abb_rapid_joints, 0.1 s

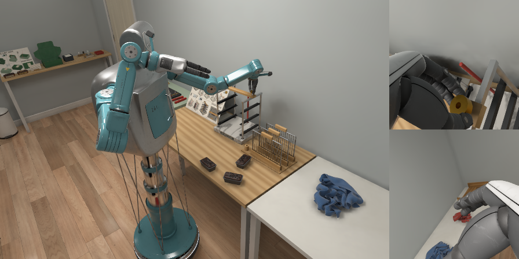R joints 84 52 -22 122 76 -93 103, 419 -196 1549, 35 80 -49, 92 -39 1, 96, tips 15 -12 123, 21 106 124, 4 106 125. L joints 51 25 10 62 -31 -113 79, 460 577 1138, 0 0 -100, 48 -88 0, 21, tips 15 -27 124, 23 -63 126, 6 -62 125. Torso joints 494. Base. Camera 803 -1036 1871, -37 77 -52, 92 39 -8
T_ROB_R: MoveAbsJ [84.5,51.7,-21.6,121.5,76.5,-92.8,103.1], vmax, fine, tool0;
T_ROB_R: g_MoveTo 96.0;
T_ROB_R: Set_thumb [15.0,-12.0,123.1];
T_ROB_R: Set_index [21.2,105.6,124.3];
T_ROB_R: Set_middle [4.0,106.3,125.3];
T_ROB_L: MoveAbsJ [50.9,25.5,9.8,61.8,-31.3,-113.4,79.3], vmax, fine, tool0;
T_ROB_L: g_MoveTo 20.9;
T_ROB_L: Set_thumb [15.3,-26.5,124.1];
T_ROB_L: Set_index [23.4,-63.2,125.6];
T_ROB_L: Set_middle [5.9,-61.7,125.1];
Set_torso [494.5];
Set_base [0.0,0.0,0.0];

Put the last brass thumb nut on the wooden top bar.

T_ROB_L: MoveAbsJ [50.4,25.3,10.1,61.4,-31.2,-112.7,79.7], vmax, fine, tool0;
T_ROB_L: g_MoveTo 6.4;
T_ROB_L: Set_thumb [17.2,-44.3,119.1];
T_ROB_L: Set_index [21.9,-53.3,122.4];
T_ROB_L: Set_middle [5.7,-54.3,122.2];
